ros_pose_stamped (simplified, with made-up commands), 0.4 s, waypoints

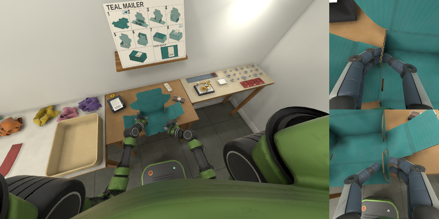R 435 -115 58, 76 9 -64, 11 -99 0, 19, tips 0 -18 145, 12 18 146, -12 18 147. L 542 97 47, 77 9 -63, 11 -99 0, 0, tips 0 2 143, 12 -10 146, -12 -12 148. Base. Camera 96 -13 851, 51 -10 -86, -19 -98 0
right_pose: {position: {x: 0.4348, y: -0.1148, z: 0.0577}, orientation: {x: -0.904, y: -0.052, z: -0.423, w: 0.023}}
right_gripper: {position: 0.0192}
right_thumb: {thumb_x: 0.0000, thumb_y: -0.0183, thumb_z: 0.1455}
right_index: {index_x: 0.0115, index_y: 0.0181, index_z: 0.1465}
right_middle: {middle_x: -0.0115, middle_y: 0.0180, middle_z: 0.1467}
left_pose: {position: {x: 0.5419, y: 0.0968, z: 0.0466}, orientation: {x: -0.902, y: -0.051, z: -0.427, w: 0.026}}
left_gripper: {position: 0.0000}
left_thumb: {thumb_x: 0.0000, thumb_y: 0.0021, thumb_z: 0.1430}
left_index: {index_x: 0.0115, index_y: -0.0104, index_z: 0.1463}
left_middle: {middle_x: -0.0115, middle_y: -0.0117, middle_z: 0.1484}
base: {forward: 0.0000, left: 0.0000, turn_left: 0.000}

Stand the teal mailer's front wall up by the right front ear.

right_pose: {position: {x: 0.4366, y: -0.1255, z: 0.0519}, orientation: {x: -0.904, y: -0.052, z: -0.423, w: 0.023}}
right_gripper: {position: 0.0048}
right_thumb: {thumb_x: 0.0000, thumb_y: -0.0104, thumb_z: 0.1455}
right_index: {index_x: 0.0115, index_y: 0.0108, index_z: 0.1464}
right_middle: {middle_x: -0.0115, middle_y: 0.0103, middle_z: 0.1467}
left_pose: {position: {x: 0.5402, y: 0.0958, z: 0.0389}, orientation: {x: -0.908, y: -0.050, z: -0.415, w: 0.023}}
left_thumb: {thumb_x: 0.0000, thumb_y: -0.0216, thumb_z: 0.1272}
left_index: {index_x: 0.0115, index_y: 0.0115, index_z: 0.1363}
left_middle: {middle_x: -0.0115, middle_y: 0.0154, middle_z: 0.1335}
base: {forward: -0.0001, left: 0.0000, turn_left: 0.000}
